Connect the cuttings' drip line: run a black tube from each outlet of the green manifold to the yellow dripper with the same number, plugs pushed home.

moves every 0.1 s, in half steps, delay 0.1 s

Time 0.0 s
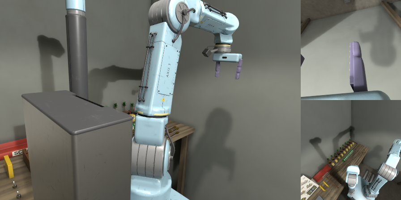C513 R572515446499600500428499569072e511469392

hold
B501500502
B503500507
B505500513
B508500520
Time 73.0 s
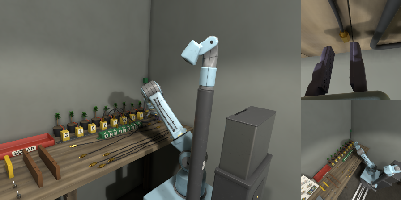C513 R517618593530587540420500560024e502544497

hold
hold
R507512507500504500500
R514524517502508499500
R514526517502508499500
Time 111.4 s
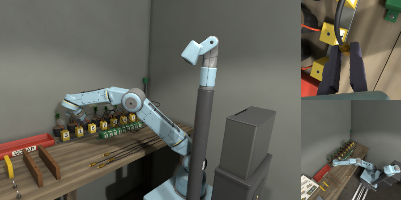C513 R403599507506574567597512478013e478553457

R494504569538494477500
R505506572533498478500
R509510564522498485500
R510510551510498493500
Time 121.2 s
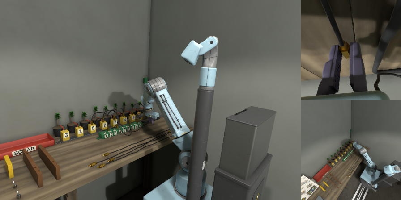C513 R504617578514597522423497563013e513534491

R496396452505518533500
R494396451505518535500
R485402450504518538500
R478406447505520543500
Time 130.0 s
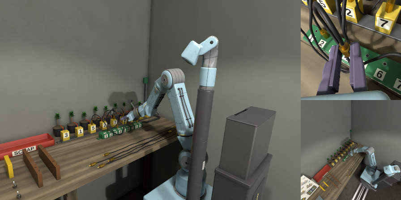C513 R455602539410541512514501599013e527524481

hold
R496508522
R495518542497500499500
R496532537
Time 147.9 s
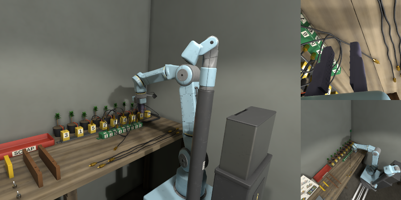C513 R486586518506600498565494424024e544517469

R436538420472464519500
R436536420470464520500e487508528
R437536422470466520500
R443546430470466520500
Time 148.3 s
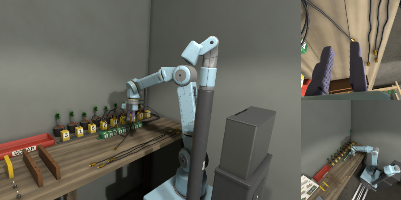C513 R472594500497597476584490446024e540519474

R448556434474466522500
R461572449475468524500
R473580460478474525500
R479576473487484516500
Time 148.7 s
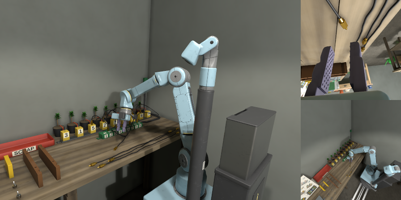C513 R463607487490589456595496471024e534524486

R485558481
R490532490
R499512498498500501500
hold
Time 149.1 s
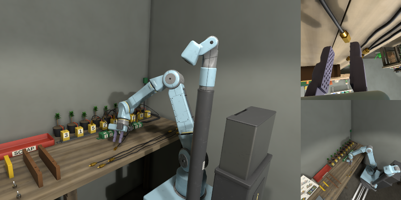C513 R460618483488587452597500475024e531527490

hold
R497510488
R491520477501502502500
R491524477
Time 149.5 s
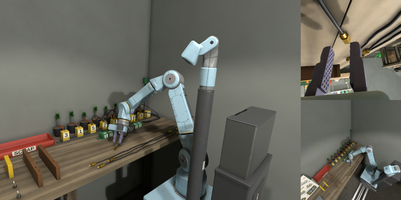C513 R460619482487586451597500475024e530527490

R495520486
R496518493
R497516495
R498510497
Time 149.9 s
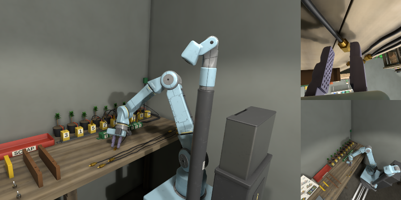C513 R458624479487587452597501475024e527528492

hold
R500502500
R500502500500500500476
hold
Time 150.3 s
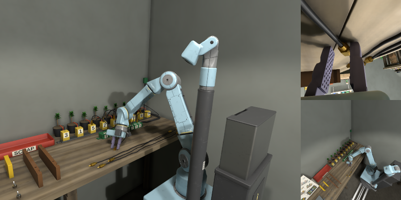C513 R458625478487587452597501475022e527529492

hold
hold
hold
hold
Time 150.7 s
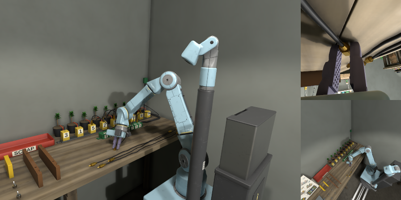C513 R458624478487587452597501475013e527529492

hold
hold
R501474504502500499500
R501444512507498500500
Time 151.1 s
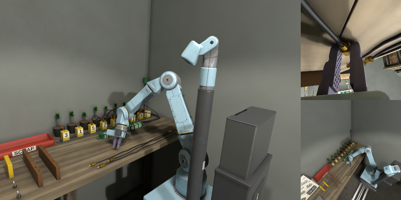C513 R458622479487587452597501475013e528528491

R502420528518496505500
R499408544527494508500
R500398553534492511500
R499400556534490511500
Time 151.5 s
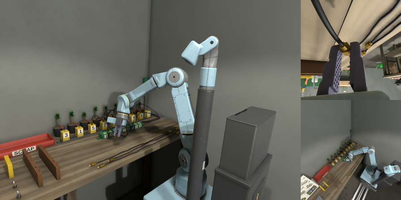C513 R458603487483593468597511480013e536521478

R500402560536490510500
R501410565539490507500
R504428570542490508500
R506448576543490507500
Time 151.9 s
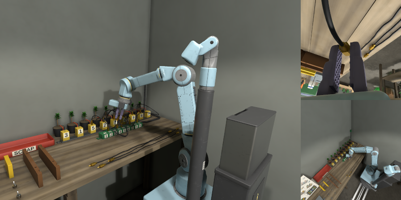C513 R458584502477597495597522492013e542518469

R507472578544488504500
R509486581547488502500
R508494579547490502500
R508498579544490501500
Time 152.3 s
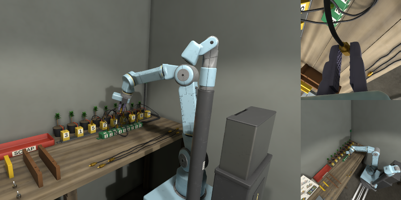C513 R460579519474593526596525509013e543517467

R508504576544490501500
R508510572546490500500
R504518563547490497500
R499530552545492496500
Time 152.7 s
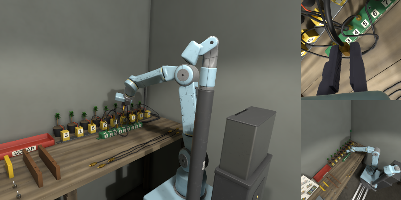C513 R461581535471579554595519524013e543517468

R495536535538494496500
R493540522531494496500e472504502
R494540516528496495500e466506499
R493542512528496495500e463508503
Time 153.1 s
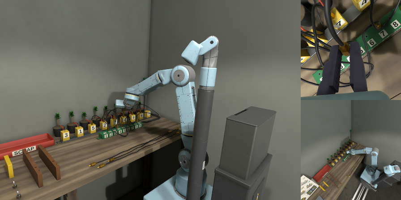C513 R460589541470564571594509531013e537518468

R493542514527498494500e460510508
R492542513525498495500e453514510
R492546513519498497500
R492546513510498500500
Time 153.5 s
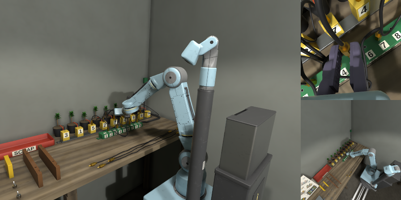C513 R458598544471551581594500534013e528521471

R494532509
R497514502
hold
hold
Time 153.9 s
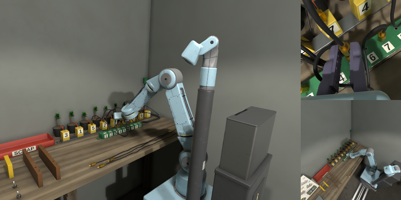C513 R457602545470550581594501534013e525522473

R505516514501500497500
R509530528502500496500
R520532530
R531526520
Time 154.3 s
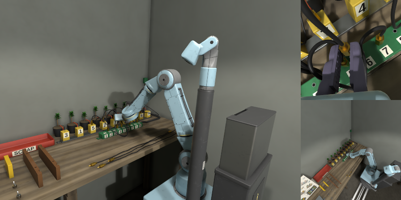C513 R459606549470549582594499535013e523524476

R523516513499500498500
R515510512
hold
hold
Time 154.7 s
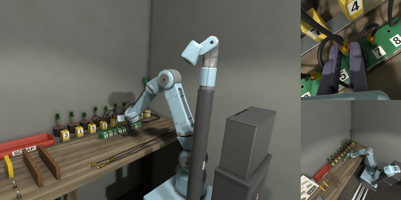C513 R461608550469549581593500536013e524524477

hold
hold
hold
hold
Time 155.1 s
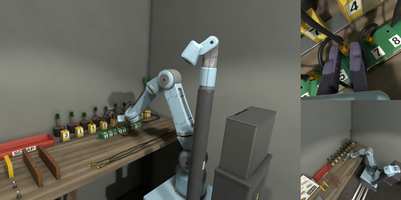C513 R461608550469549581594500535013e524524477

R504504507
hold
hold
hold
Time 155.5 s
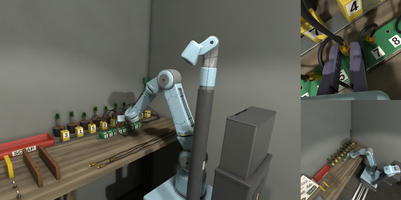C513 R461608550470550581594499535013e524524477

hold
hold
hold
hold
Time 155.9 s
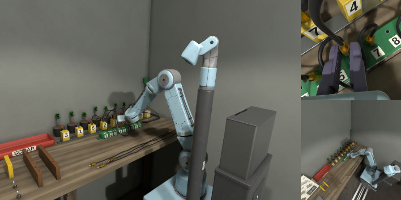C513 R461608550470550581594499535013e524524477

hold
R506518508
R508528512
R507524510499504498500
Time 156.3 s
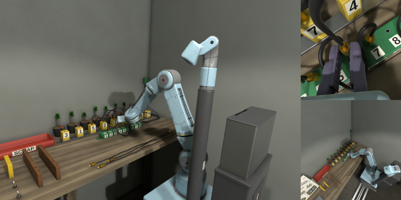C513 R461610551469549581593500536013e523525479

hold
R503512505501502497500
R503508505
hold
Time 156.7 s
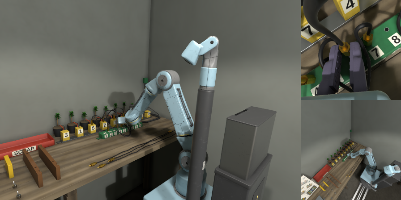C513 R462612551470549582594500534013e522525479

hold
R507504496
R510504486
R510502483
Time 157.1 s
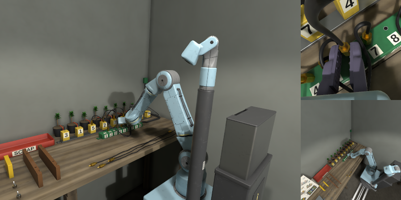C513 R463611550471549582594500534013e523525478

R507502486
R501502497
R495504511
R492506517
